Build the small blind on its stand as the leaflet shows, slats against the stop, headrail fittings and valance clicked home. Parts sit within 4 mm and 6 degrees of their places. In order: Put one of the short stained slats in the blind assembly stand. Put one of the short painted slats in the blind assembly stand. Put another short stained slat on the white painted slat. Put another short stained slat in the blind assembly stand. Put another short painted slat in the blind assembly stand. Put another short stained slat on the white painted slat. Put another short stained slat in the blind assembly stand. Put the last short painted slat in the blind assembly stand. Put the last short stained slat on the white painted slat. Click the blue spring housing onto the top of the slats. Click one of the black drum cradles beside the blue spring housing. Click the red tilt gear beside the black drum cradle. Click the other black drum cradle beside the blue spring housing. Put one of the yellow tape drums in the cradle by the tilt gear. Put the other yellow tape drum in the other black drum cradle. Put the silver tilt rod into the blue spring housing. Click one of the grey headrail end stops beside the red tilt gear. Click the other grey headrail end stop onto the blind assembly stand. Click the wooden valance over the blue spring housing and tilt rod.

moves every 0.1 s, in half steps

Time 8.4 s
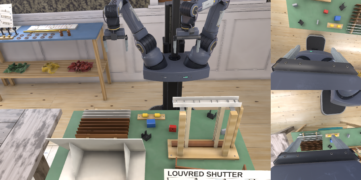C537 R461662568500600500600500494110e467608646 L559657543500600500400500506110e615598597

R501498501 L501498501
R501494501 L503494503
R503482503e500482500 L503482503e500482500
R503464503e499464501 L501464501e500464500
R501450501e500454500 L501450501e500452500
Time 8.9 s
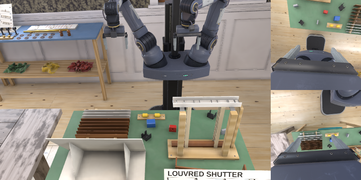C537 R461657568500600500600500494110e467605646 L559652543500600500400500506110e615595597

R501442501e500454500 L503442503e500454500
R503446503e500456500 L503446503e500456500
R503452503e500456500 L501452501e500456500
R503458503e500456500 L501458501e500456500
R501456501e500456500 L501458501e500456500
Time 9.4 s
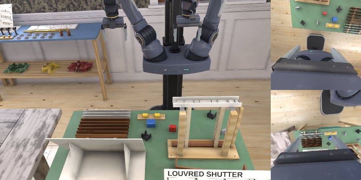C537 R461644568500600500600500494110e467593646 L559639543500600500400500506110e615583597

R501464501e500458500 L503466503e500456500
R501478501e501468501 L503480503e501468501
hold
hold
hold
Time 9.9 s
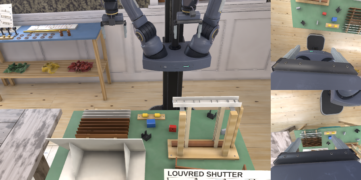C537 R461640568500600500600500494110e467587646 L559636543500600500400500506110e615577597

hold
hold
B502496500
B507487500
R499500501 B513474499
B520462499
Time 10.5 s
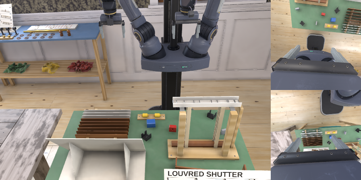C537 R457640566500600500600500494110e462587644 L554636541500600500400500506110e610577595

B525453498
B528446498
B529444498
B530443498
B528446498
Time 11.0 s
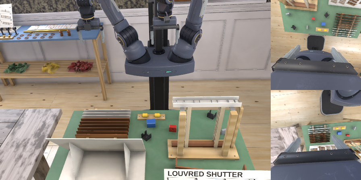C537 R427640554500600500600500493110e434587632 L524636528500600500400500506110e582577582

B525452499
B521460499
B515471499
B509482499
hold
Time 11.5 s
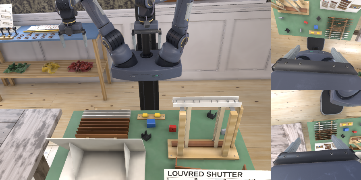C537 R408641546500600500600500493110e414587624 L505636519500600500400500507110e563577573

hold
hold
hold
hold
hold
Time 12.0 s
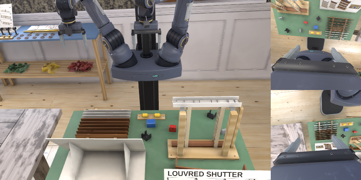C537 R408640546500600500600500493110e414587624 L505636520500600500400500507110e562577573

hold
hold
R504500499
R510500493497498497500
R521502481495494494500
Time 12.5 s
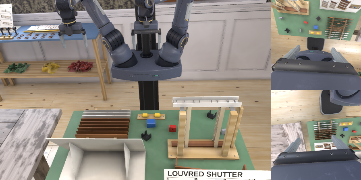C537 R409641545502600499600498494110e415586623 L505636520500600500400500507110e562577573

R531506469491492492500e514488485
R542510457488490489500e521484479
R553512445485490486500e523482472
R560514433483490483500e525482465
R567518422479490479500e526480458
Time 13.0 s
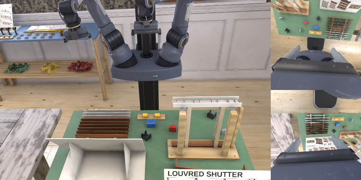C537 R421644530514598487599487504110e420582617 L505636520500600500400500507110e562577573

R572522412474492477500e527480452
R572524403472494477500
R571530394470500476500
R562536386469506474500
R548542382467514475500e519498422
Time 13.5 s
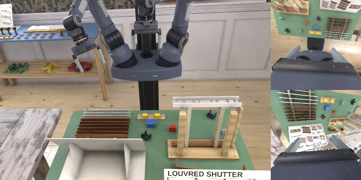C537 R438652503533587464594468510110e427578600 L505636519500600500400500507110e562577573

R526550383467522478500e509506420
R504562384470532481500e502514412
R479576393475540487500
R459596406484550491500
R460618426494556487500
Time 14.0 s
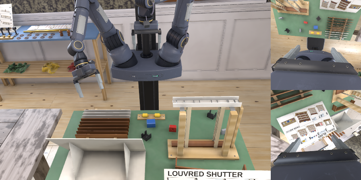C537 R435673475527573437589456486110e427582577 L505636520500600500400500507110e562577573

R487638450506560476500
R520650477518560466500
R538660501528562459500
R536656522533564459500
R501632526533564471500e441590443
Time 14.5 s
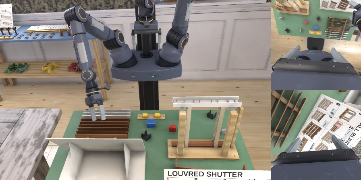C537 R439713472516580442550443435110e416601553 L505636519500600500400500507110e562577573

R445594517529562490500e441576470
R402556513525554507500e444556494
R390540524526548511500e447546507
R400534538531540510500e451542511
R422530548532534503500e457538515
